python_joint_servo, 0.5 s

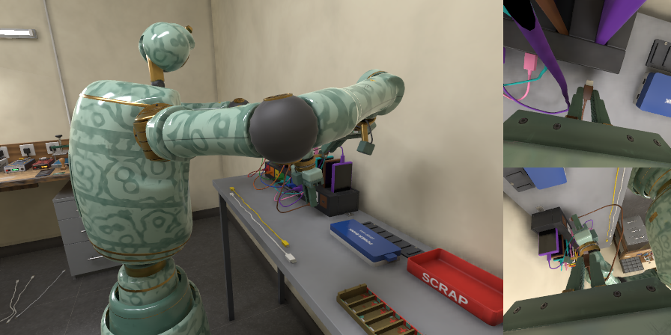R joints 113 68 -93 96 -68 89 -91, 498 -256 253, 0 75 -67, -100 0 0, 11. L joints 105 -17 -111 61 -112 84 -125, 525 -133 52, 19 1 -98, 1 -100 0, 15. Torso joints 248. Base. Camera 62 -863 406, 33 91 -26, 94 -35 -4
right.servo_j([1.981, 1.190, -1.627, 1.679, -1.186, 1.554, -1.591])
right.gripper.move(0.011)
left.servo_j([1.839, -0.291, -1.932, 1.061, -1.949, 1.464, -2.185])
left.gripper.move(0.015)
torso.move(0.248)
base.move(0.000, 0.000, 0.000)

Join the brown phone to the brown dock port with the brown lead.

right.servo_j([1.980, 1.191, -1.626, 1.681, -1.186, 1.552, -1.589])
right.gripper.move(0.000)
left.servo_j([1.824, -0.298, -1.932, 0.991, -1.934, 1.452, -2.250])
left.gripper.move(0.000)
